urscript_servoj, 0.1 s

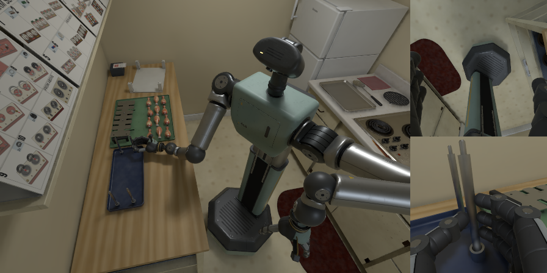R joints 50 -14 134 85 -67 -14 37, 455 -604 80, 62 -78 -1, -78 -62 -2, 7, tips 0 -20 144, 23 4 145, 0 5 146, -23 5 146. L joints 156 67 -140 138 -84 24 -90, 354 341 331, 0 0 -100, 48 -88 0, 126, tips 0 76 145, 23 -74 147, 0 -74 147, -23 -74 147. Torso joints 868. Base. Camera 721 329 1106, -46 -50 -74, -75 67 1
servoj([0.8696, -0.2456, 2.3362, 1.4841, -1.1636, -0.2472, 0.6400]) # right
rq_move(240) # right
set_thumb([0.000, -0.020, 0.144]) # right
set_index([0.023, 0.004, 0.145]) # right
set_middle([0.000, 0.005, 0.146]) # right
set_ring([-0.023, 0.005, 0.146]) # right
servoj([2.7257, 1.1748, -2.4413, 2.4054, -1.4613, 0.4220, -1.5681]) # left
rq_move(0) # left
set_thumb([0.000, 0.076, 0.145]) # left
set_index([0.023, -0.074, 0.147]) # left
set_middle([0.000, -0.074, 0.147]) # left
set_ring([-0.023, -0.074, 0.147]) # left
set_torso([0.868])
set_base([0.000, 0.000, 0.0000])

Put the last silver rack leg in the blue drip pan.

servoj([0.8713, -0.2449, 2.3349, 1.4841, -1.1630, -0.2471, 0.6391]) # right
rq_move(220) # right
set_thumb([0.000, -0.027, 0.147]) # right
set_index([0.023, 0.008, 0.145]) # right
set_middle([0.000, 0.008, 0.146]) # right
set_ring([-0.023, 0.009, 0.145]) # right
servoj([2.7248, 1.1749, -2.4417, 2.4052, -1.4605, 0.4209, -1.5681]) # left
set_base([0.000, 0.000, 0.0002])
